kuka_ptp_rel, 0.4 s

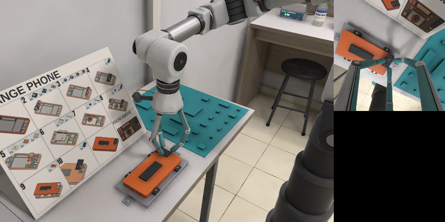R joints 69 9 -93 90 -111 84 -5, 397 119 42, 0 0 -100, -5 -100 0, 26, tips 0 -20 199, 16 9 199, -16 10 199. Torso joints 434. Base. Camera 50 680 626, 43 -70 -56, -84 -54 3

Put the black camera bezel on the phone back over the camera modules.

PTP_REL {A1 0.18, A2 0.02, A3 0.14, A4 0.02, A5 0.18, A6 0.15, A7 -0.06}
GRIP(34.9)
SET_thumb({thumb_x 0.0, thumb_y -0.9, thumb_z 1.2})
SET_middle({middle_x -1.7, middle_y -0.1, middle_z 0.2})
